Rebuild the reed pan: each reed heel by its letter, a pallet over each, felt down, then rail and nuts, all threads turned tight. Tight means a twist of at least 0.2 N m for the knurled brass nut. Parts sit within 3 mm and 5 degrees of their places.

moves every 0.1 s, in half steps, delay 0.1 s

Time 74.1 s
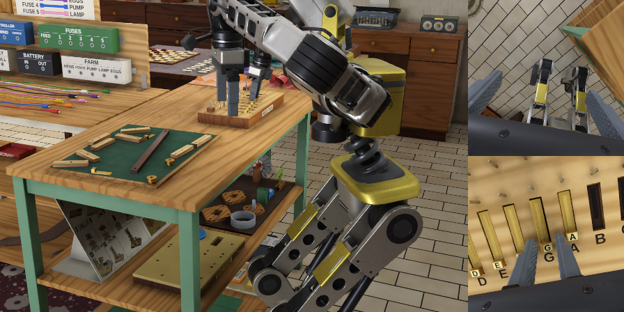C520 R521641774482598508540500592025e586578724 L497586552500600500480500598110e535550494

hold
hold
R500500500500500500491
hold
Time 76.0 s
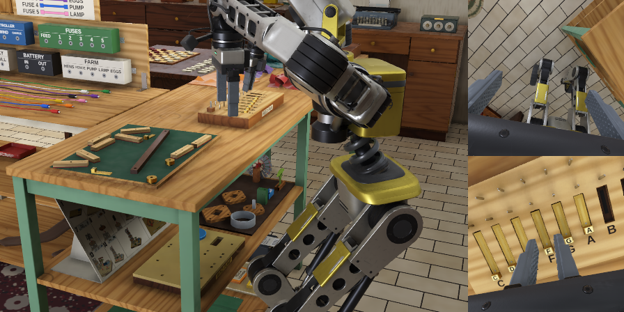C520 R511629765482598513557500582022e584572724 L497586552500600500480500598110e535550494

R405496413502550504500e447482524
R403500411502552504500e429492530
R403500411502552504500e413500533
R403500409504552502500e393508533
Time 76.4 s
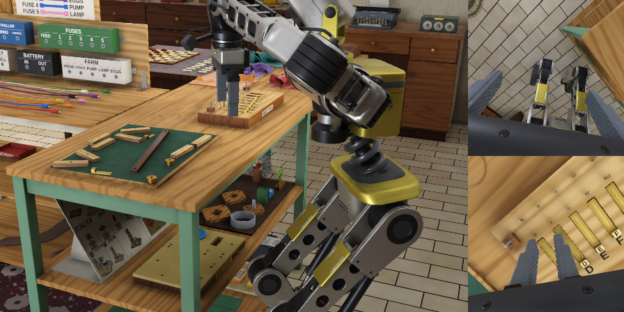C520 R493628748485597520580500560022e575569728 L497586552500600500480500598110e535550494

R403500409504552502504e379524530
R403500409504552502500
R405500411504552502500
R405502409504552502500
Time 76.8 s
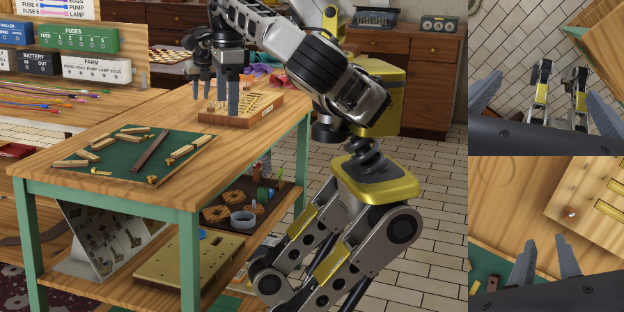C520 R469628726494596528598499522026e541577734 L497586552500600500480500598110e535550494

R405500409504552502500
R405504407504552502500
R405508407504552500500
R409522411504548500500e371528418
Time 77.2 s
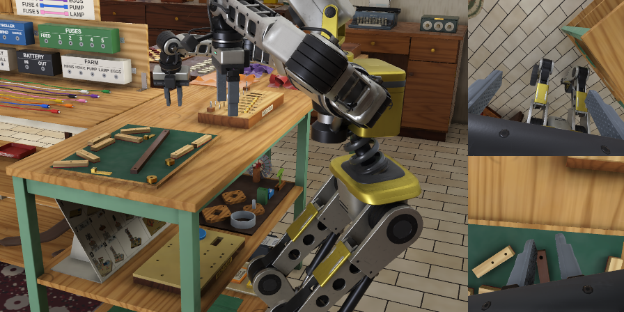C520 R452629709504595531599500488026e516586728 L497586552500600500480500598110e535550494

R420538418504544500500e398502421
R436544436504534500500e426498432
R455542455504522500500e452510447
R475532477502512502500
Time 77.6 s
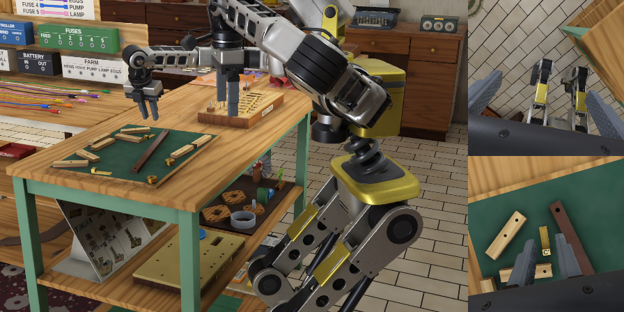C520 R435637692515594531591499458026e491591708 L497586552500600500480500598110e535550494

R492520492
R498508498
hold
hold
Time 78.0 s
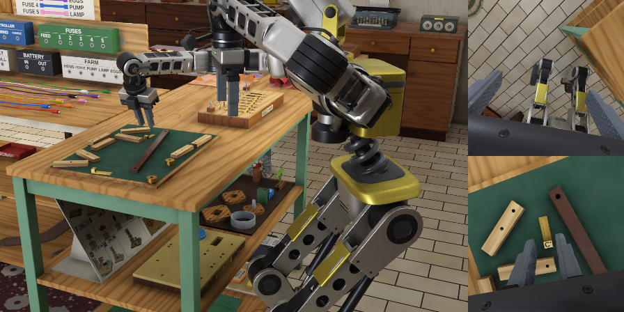C520 R434640691515594531590500456026e490592707 L497586552500600500480500598110e535550494

hold
R500504502
R500508502
R500518502
R500528500
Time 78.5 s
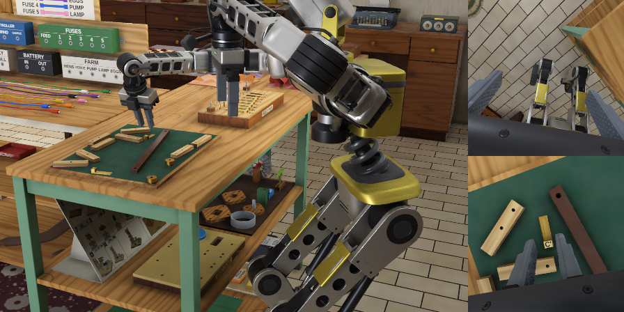C520 R434641691515594531590500456026e490592707 L497586552500600500480500598110e535550494

R500534500
R500532500
R500522500
R500512500
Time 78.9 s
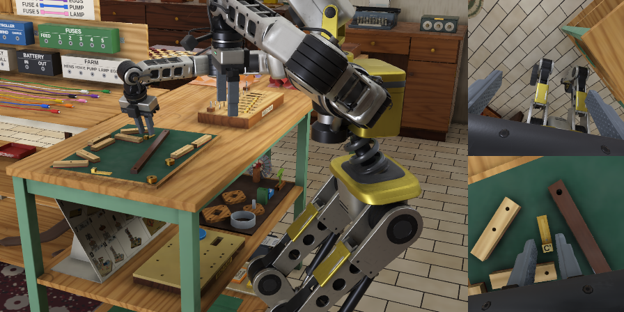C520 R434647692515594531590500456026e490594707 L497586552500600500480500598110e535550494

R500504500
hold
R500500500500500500474
hold
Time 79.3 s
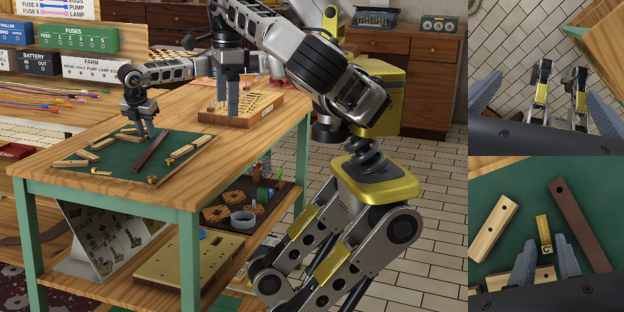C520 R434649691515594531590500456026e490595706 L497586552500600500480500598110e535550494

hold
hold
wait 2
R500492500
R502480502
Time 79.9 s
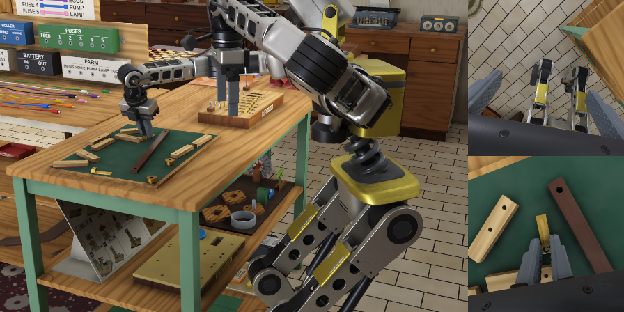C520 R434649691515594531590500456013e490595706 L497586552500600500480500598110e535550494

R510454512500496500500
R523430527500488500500
R542420551500478500500
R558426570500472498500
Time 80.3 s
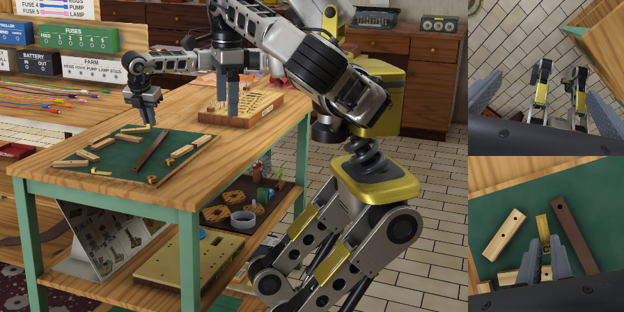C520 R437637696512594532592501462013e493591710 L497586552500600500480500598110e535550494

R573452588500466498500
R581478596500460498500
R583492600500458498500
R583498600500460500500
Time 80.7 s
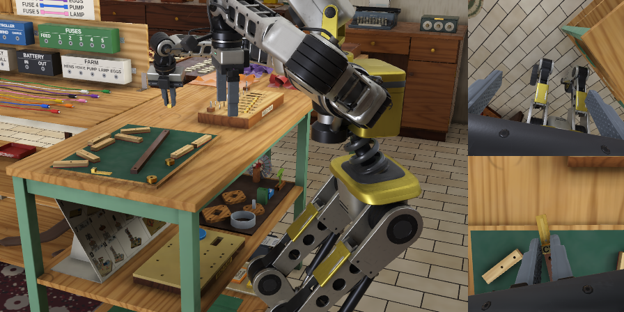C520 R453628715504594534599500488013e512586726 L497586552500600500480500598110e535550494

R583500598500460500500
R585500598500458498500
R583500598500458500500e636470508
R583500598500458500500e630476494
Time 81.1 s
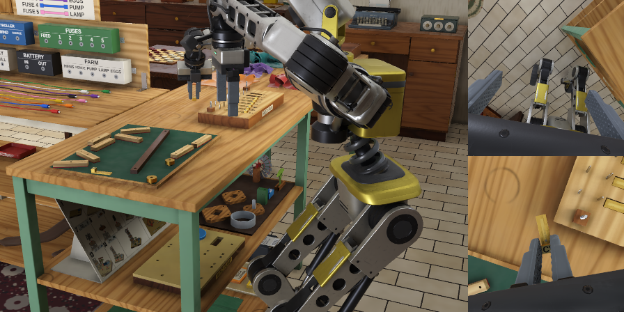C520 R473628738492594533597500523013e548577734 L497586552500600500480500598110e535550494

R583500598500458500500e620482484
R585498600500460500500e609486477
R585498598500460500500e593494473
R585500598500458498500e575504474
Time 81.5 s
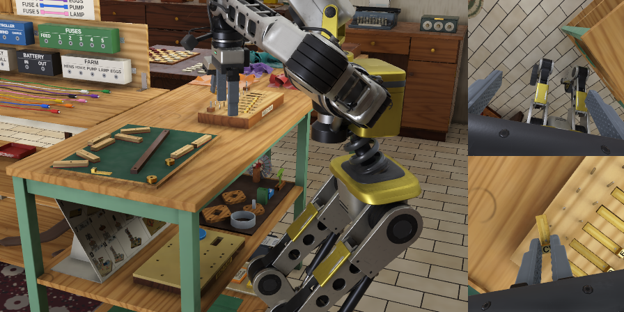C520 R489628757483594530588501547013e567574732 L497586552500600500480500598110e535550494

R583500598502456500500e559508476
R583500598502458500500e545516481
R585500596502458500500e530520487
R583502594500458500500e512524496
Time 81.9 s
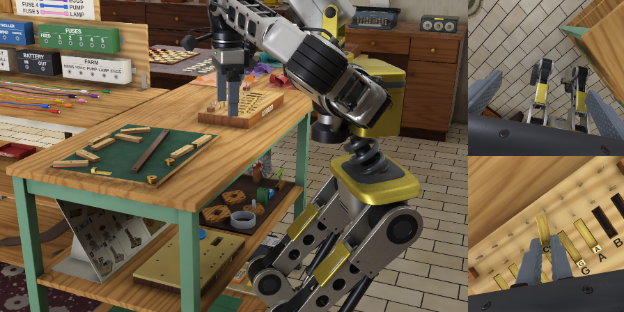C520 R507628778475594523569501572013e581576726 L497586552500600500480500598110e535550494

R579506590502460500500e496528504
R572516582502462500500
R556526562502470498500
R537530543502480498500
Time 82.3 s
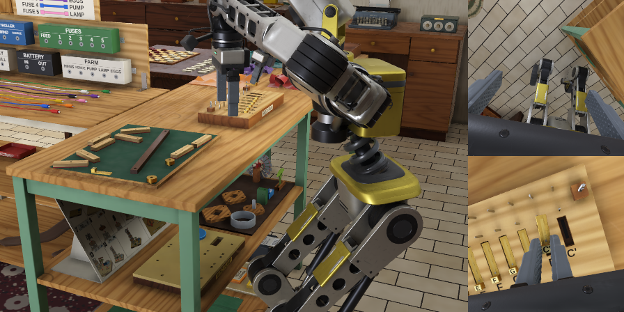C520 R524631796469594515547501588013e581582727 L497586552500600500480500598110e535550494

R519522523502490498500
R508514510
hold
hold
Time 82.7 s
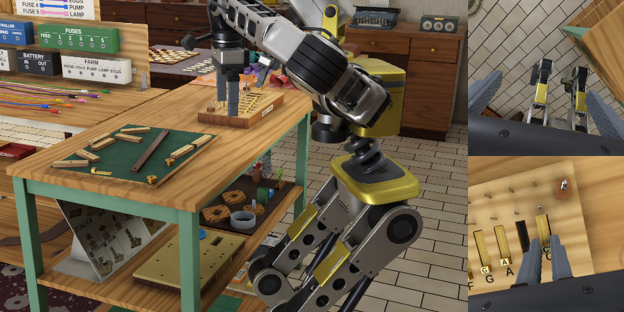C520 R527635801469594514541500591013e577584729 L497586552500600500480500598110e535550494

hold
R500504500500498500500
R500512500
R500518500
R500520500500498500500
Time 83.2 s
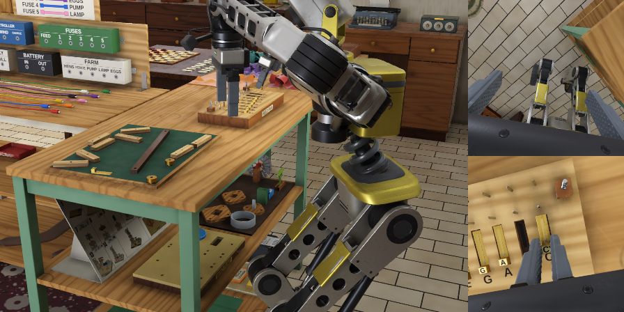C520 R527637801469594514540500592013e577585729 L497586552500600500480500598110e535550494

R500516500
R500512500
R500510500
R500508500
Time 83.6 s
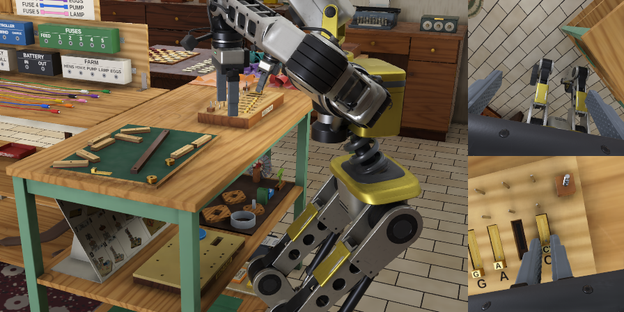C520 R527640801469594513539500592013e576586729 L497586552500600500480500598110e535550494

R500506500
R500506500
hold
R502502500
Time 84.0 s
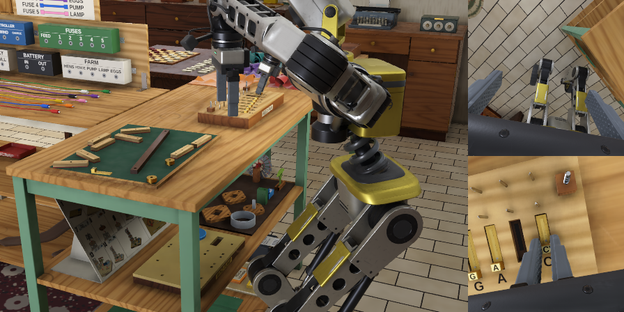C520 R527641801468594514539500592013e576587729 L497586552500600500480500598110e535550494

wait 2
R500502500500500500510
R500502500500500500509
R500502500
hold
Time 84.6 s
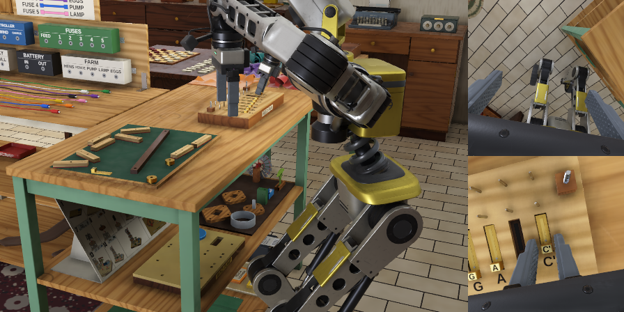C520 R527642801468594514539500592022e577587729 L497586552500600500480500598110e535550494

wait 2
R500494500
R500484498
R500464494
R500446490
